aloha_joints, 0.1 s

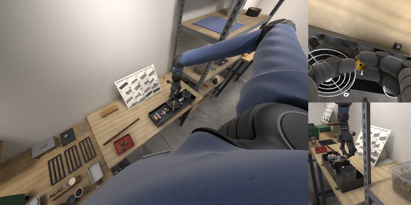R joints 93 62 -122 114 -66 -16 -157, 611 -461 969, 4 -11 -99, 45 -89 11, 6, tips 0 -17 159, 15 7 160, -15 16 161. Torso joints 923. Base. Head -24 55. Camera 122 -39 1727, 52 -23 -82, -41 -91 0
[1.630, 1.086, -2.125, 1.992, -1.153, -0.281, -2.738, 0.04, 0.000, -0.017, 0.159, 0.015, 0.007, 0.160, -0.015, 0.016, 0.161, 0.923, 0.000, 0.000, 0.000, -0.417, 0.957]

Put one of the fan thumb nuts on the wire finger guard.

[1.623, 1.085, -2.126, 1.986, -1.145, -0.284, -2.744, 0.00, 0.000, -0.013, 0.157, 0.015, 0.008, 0.160, -0.015, 0.007, 0.156, 0.923, 0.000, 0.000, -0.001, -0.418, 0.956]
